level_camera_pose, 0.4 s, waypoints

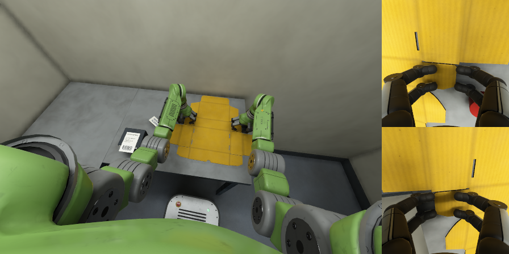R 296 737 448, -18 98 4, -97 -18 17, 32, tips 18 -25 131, 18 23 131, -18 23 131, -18 -25 131. L -22 737 504, 18 98 -3, -97 19 17, 32, tips 18 26 131, 18 -22 131, -18 -22 131, -18 25 131. Base. Head 10 58. Camera 740, 0 85 53, 100 0 0
R574684362482598504403482517032t500500500i500500500m500500500r500500500 L495684376518598497403519517032t500500500i500500500m500500500r500500500 B500500500 E500500

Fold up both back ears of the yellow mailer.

R574682362480598504404480517019t500504500i500500499m500500499r500503499 L497682375520598497404520517018t500496499r500497499 E499500
